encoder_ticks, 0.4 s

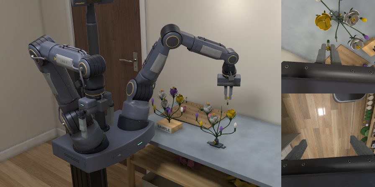R joints 23 -3 18 92 -19 89 -5, 359 -338 415, 0 0 -100, 0 100 0, 110. L joints -19 33 -73 87 11 65 72, 399 497 272, -7 12 -99, -86 -50 0, 10. Torso joints 574. Base. Camera 1239 -1063 973, -63 68 -36, 74 67 -4
2308,2019,2253,3090,1830,3062,1994,110,1834,2418,1223,3034,2168,2783,2868,10,574,0,0,2048

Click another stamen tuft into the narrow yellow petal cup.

2308,2018,2253,3091,1831,3062,1994,110,1828,2477,1260,3009,2200,2783,2919,7,574,0,0,2048
